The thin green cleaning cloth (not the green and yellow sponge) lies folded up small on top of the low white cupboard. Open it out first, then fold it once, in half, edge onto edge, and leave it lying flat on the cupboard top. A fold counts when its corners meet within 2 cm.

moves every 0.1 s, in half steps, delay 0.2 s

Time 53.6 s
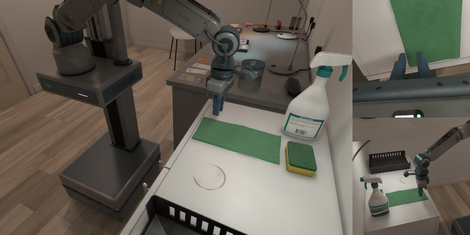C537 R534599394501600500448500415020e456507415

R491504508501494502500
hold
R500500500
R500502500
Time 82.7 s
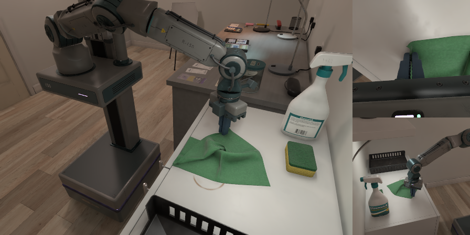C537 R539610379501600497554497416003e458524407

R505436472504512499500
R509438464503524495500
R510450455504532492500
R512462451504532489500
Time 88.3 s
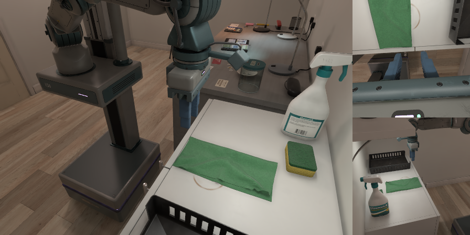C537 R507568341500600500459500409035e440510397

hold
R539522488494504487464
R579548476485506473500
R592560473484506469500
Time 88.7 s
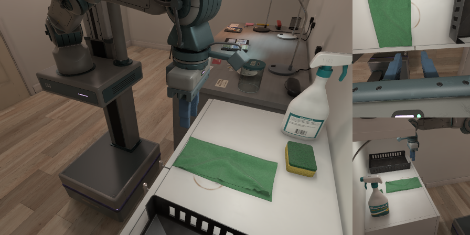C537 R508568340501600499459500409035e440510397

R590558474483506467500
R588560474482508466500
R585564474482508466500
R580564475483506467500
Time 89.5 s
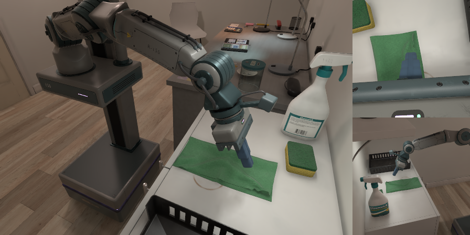C537 R544594330543587475450500414000e448527396

R534546490490500482500
R518538493494500489500
R506530495496500495500
R502514499
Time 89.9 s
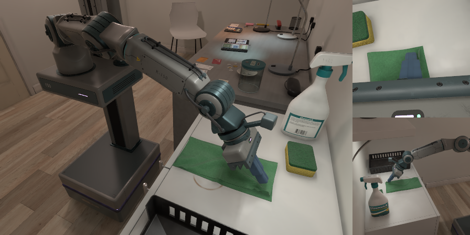C537 R553604327555578468450500414000e452538396

hold
hold
hold
R496500493500500497500
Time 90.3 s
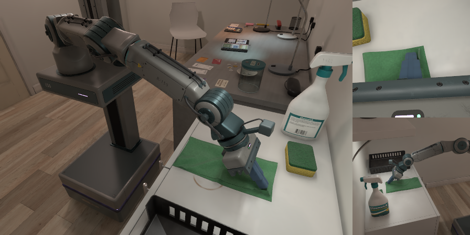C537 R554607326556576467450500414000e452541396

R496500485499500496500
R494500484497500497500
R496502485496500495500
R495504488
R495506491499500496500
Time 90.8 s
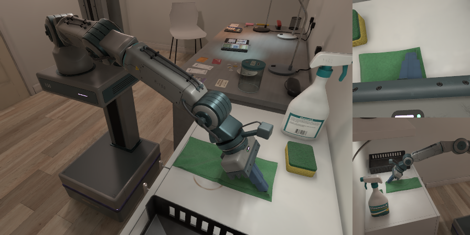C537 R553607324557575467450500414000e451542395

R498504494497500497500
R499506496497500497500
hold
hold
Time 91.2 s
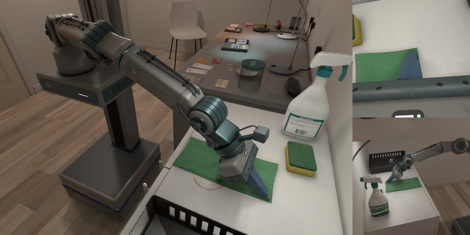C537 R552608322559573465450500414000e450543394

hold
R497498500503500503500
R496488501
R493476504504500507500
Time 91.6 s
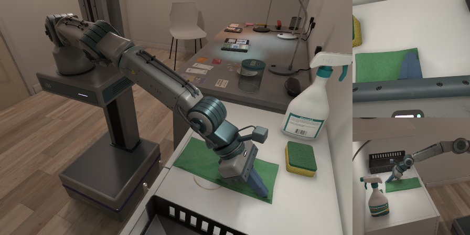C537 R552608321560572465450500414000e450543394

R487466506506500511500
R481462511509500514500
R473464512510500515500
R481476508506500511500
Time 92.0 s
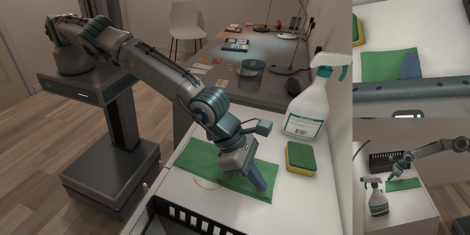C537 R550603322555577468450500414000e450540394

hold
hold
hold
R471476512506496511540
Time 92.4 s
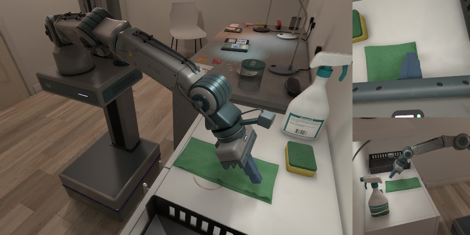C537 R547599324551581471450500414000e449535394

R444454523512494524540
R431440526516492528534
R433446529517492530500
R429444530517492530500
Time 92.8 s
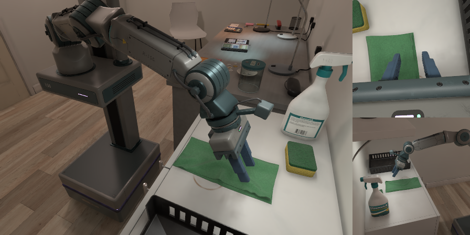C537 R539592327542588477452500412049e447529394

R423440533516494531500
R420438532516496531500
R419440534516496531500e483464504
R417440535516496531500e483464504
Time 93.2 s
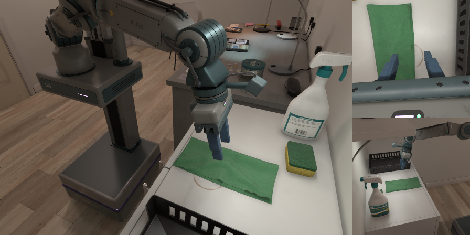C537 R522579334520598490457500410049e443517396

R422444534514498530500e487468506
R451464523509498521500
R482488510
hold
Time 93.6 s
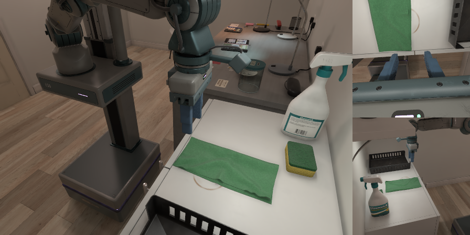C537 R507568340501600499459500409049e439510397

hold
hold
hold
hold
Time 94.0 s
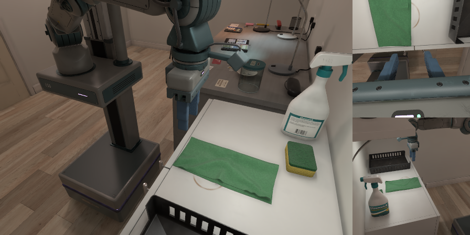C537 R507568340500600500459500409049e439510397

hold
hold
hold
hold
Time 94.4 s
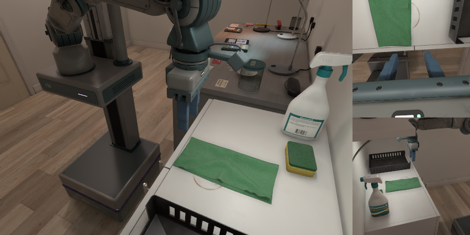C537 R507568340500600500459500409049e440510397

hold
hold
hold
hold
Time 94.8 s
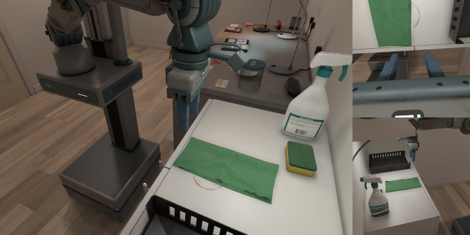C537 R507568340500600500459500409049e440510397

done
